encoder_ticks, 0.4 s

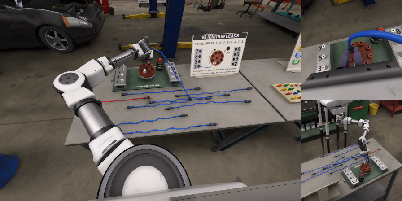R joints -42 97 92 91 -58 -60 -61, 953 -33 179, 72 0 -70, 0 -100 0, 15. Torso joints 687. Base. Head -6 52. Camera 245 -8 611, 61 -6 -79, -11 -99 0
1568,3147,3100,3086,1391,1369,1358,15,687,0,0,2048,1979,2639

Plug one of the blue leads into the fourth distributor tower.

1568,3147,3100,3086,1390,1369,1359,0,687,0,0,2048,1979,2638
